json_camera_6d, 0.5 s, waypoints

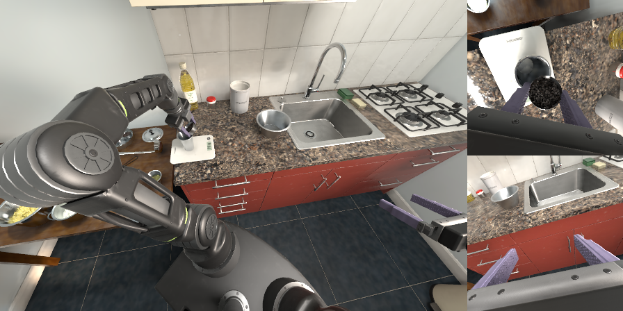R 517 144 481, -17 -30 94, 98 -10 15, 110. L -200 -126 708, 9 29 95, 31 -92 25, 57. Camera 632, 0 -62 -79
{"right": {"position": [0.517, 0.144, 0.481], "rotation": [-0.046, -0.948, -0.315, 0.985, -0.096, 0.145], "gripper": 0.110}, "left": {"position": [-0.200, -0.126, 0.708], "rotation": [-0.946, -0.275, 0.170, 0.312, -0.916, 0.251], "gripper": 0.057}}

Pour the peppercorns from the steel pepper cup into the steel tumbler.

{"right": {"position": [0.517, 0.144, 0.481], "rotation": [-0.046, -0.948, -0.316, 0.985, -0.096, 0.145], "gripper": 0.110}, "left": {"position": [-0.203, -0.130, 0.708], "rotation": [-0.973, 0.058, 0.225, -0.002, -0.970, 0.244], "gripper": 0.047}}
